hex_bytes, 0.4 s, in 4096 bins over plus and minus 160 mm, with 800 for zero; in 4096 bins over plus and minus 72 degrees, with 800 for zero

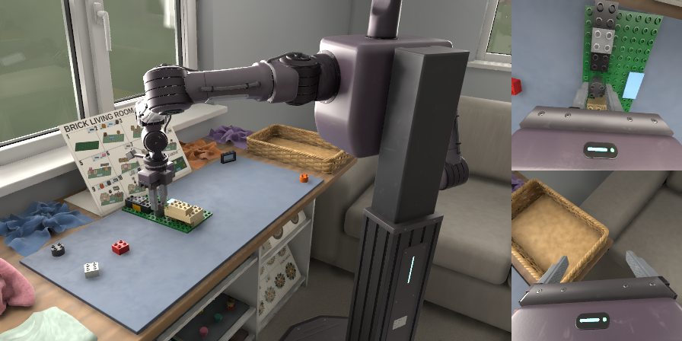R 416 526 1587, -13 74 66, 98 -1 20, 110. L -274 626 1140, 0 100 0, 47 0 88, 30. Base. Camera 683, 1 41 91, 100 -3 0

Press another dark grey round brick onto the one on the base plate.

7FE8017FC8008008000007FA7FE7F5800803800962800800800
